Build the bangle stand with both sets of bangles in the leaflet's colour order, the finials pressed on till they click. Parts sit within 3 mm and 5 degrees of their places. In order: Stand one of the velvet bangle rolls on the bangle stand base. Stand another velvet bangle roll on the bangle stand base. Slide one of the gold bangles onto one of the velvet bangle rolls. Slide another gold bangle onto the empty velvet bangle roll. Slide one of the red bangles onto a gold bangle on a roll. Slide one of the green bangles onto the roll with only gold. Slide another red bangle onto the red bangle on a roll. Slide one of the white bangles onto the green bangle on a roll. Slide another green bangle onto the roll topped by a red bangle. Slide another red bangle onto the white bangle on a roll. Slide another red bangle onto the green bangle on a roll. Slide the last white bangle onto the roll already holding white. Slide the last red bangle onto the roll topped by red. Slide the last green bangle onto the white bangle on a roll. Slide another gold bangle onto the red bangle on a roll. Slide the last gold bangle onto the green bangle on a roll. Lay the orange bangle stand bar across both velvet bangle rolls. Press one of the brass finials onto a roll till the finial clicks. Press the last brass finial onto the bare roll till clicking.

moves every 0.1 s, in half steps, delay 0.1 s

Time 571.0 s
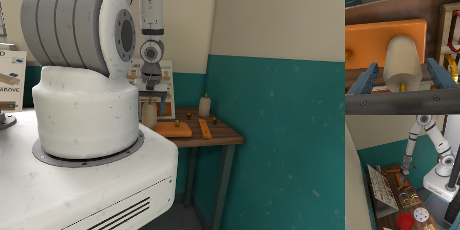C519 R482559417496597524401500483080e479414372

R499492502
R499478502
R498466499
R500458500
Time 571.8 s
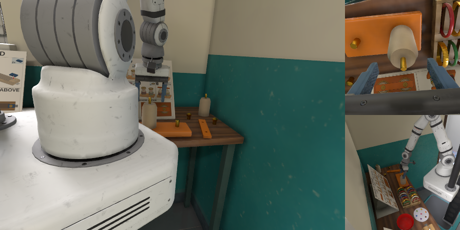C519 R482544418495597524401499485080e477407360

R559460534494532501500
R566474541493536503500
R563488546493536503500
R560494551495536504500
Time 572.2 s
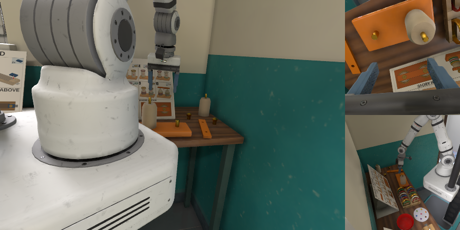C519 R495536425499598520400497508080e479406357

R555500555495536504500
R553506558493534503500
R550508562494534501500
R549510563496536502500
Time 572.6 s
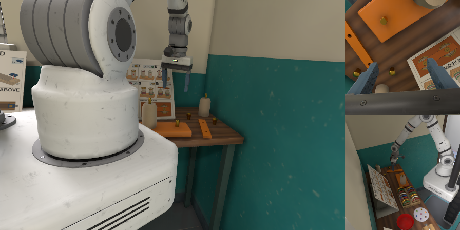C519 R506537438501599516406496533080e485411366

R547510564495536504500
R547510564493536503500
R548510562494536501500
R548510562496536502500
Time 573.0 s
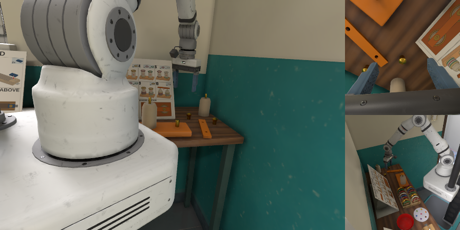C519 R517539451502599511419496558080e491419377

R547512564495534504500
R547512564495534504500
R547510564496536502500
R548510562494536501500
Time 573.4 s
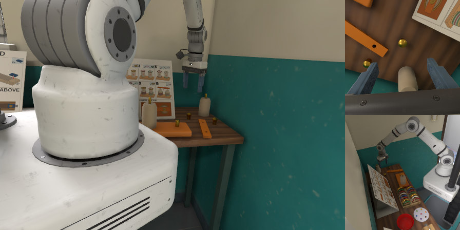C519 R527542465502600506437497577080e497431388

R546510561493534503500
R544512560495532504500
R537508553496530502500
R527506539497522501500
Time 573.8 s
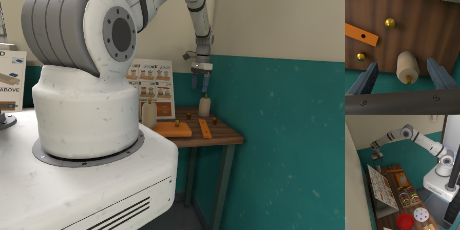C519 R537544478500600501458500591080e503446398

R518504524500514500500
R510502511
hold
hold
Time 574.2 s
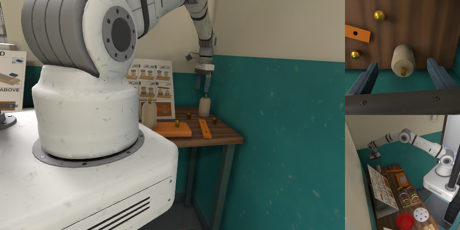C519 R540545483500600500467500594080e505456402

hold
R511512502
R520526506
R528544509
R528556509
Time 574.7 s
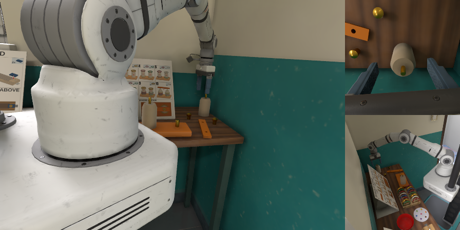C519 R542547483500600500467500594080e507458403

R522560507
R512556503
R504544501
R502532501
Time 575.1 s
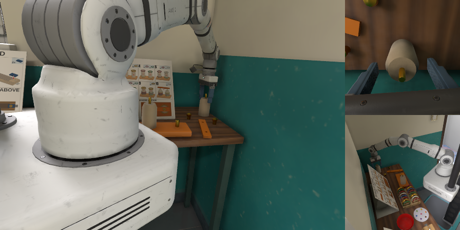C519 R547560485500600500467500594080e510469405

R502520501
R500510500
hold
R498500499
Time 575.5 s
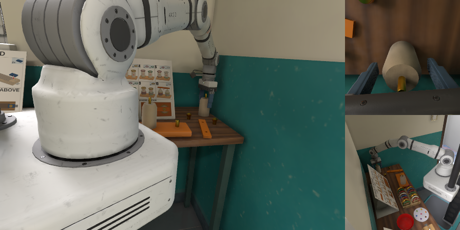C519 R547565485500600500467500594080e510472406

R498500499500500500466
hold
hold
hold
hold
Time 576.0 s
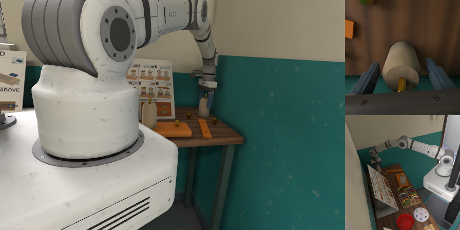C519 R547565485500600500467500594070e510472406

hold
hold
hold
R500488500
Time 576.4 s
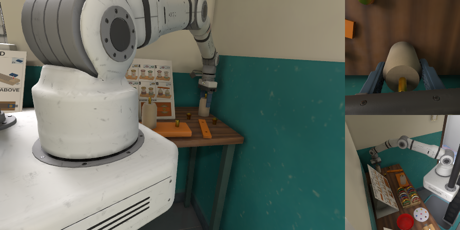C519 R547565485500600500467500594055e510472406

R500468500
R499440497
R499418494500496500500
R494410484500488500500
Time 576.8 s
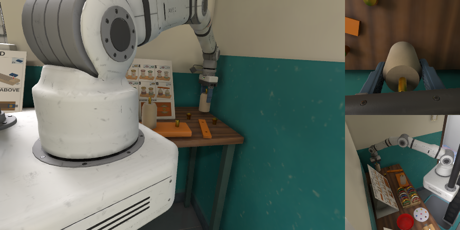C519 R547556485500600500466500594055e510468405

R489414466500480500500
R483420453500472500500
R482428447500466500500
R481436445499464502500
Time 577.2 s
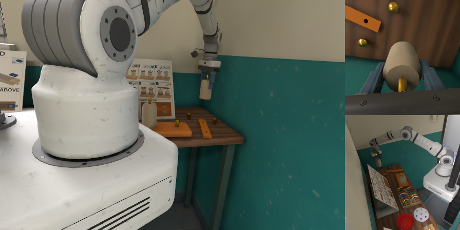C519 R544538477500600501451499587055e507451398

R481438445497466501500
R480438446498466499500
R478436445500464500500
R480438446499466502500
